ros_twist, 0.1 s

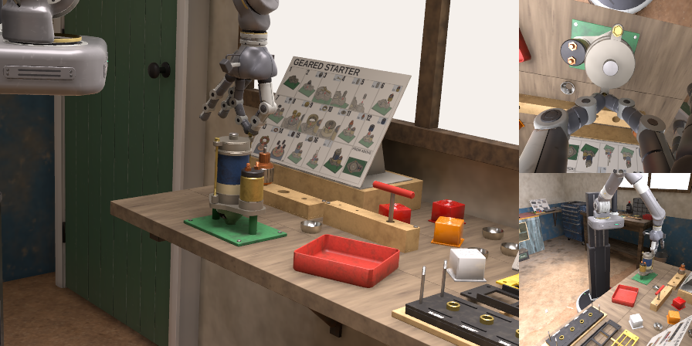R 477 283 1035, 1 1 -100, -64 77 0, 0, tips 0 -12 175, 30 114 165, 0 7 178, -30 114 165. Base. Camera 200 -1597 1382, 15 96 -23, 99 -15 5

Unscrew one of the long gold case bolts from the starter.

twist: {linear: {x: 0.000, y: 0.000, z: 0.000}, angular: {x: 0.01, y: 0.00, z: 2.09}}
gripper: {position: 0.000}
thumb: {thumb_x: 0.000, thumb_y: 0.000, thumb_z: 0.000}
index: {index_x: 0.000, index_y: 0.000, index_z: 0.000}
middle: {middle_x: 0.000, middle_y: 0.000, middle_z: 0.000}
ring: {ring_x: 0.000, ring_y: 0.000, ring_z: 0.000}
cmd_vel: {linear: {x: 0.000, y: 0.000}, angular: {z: 0.00}}
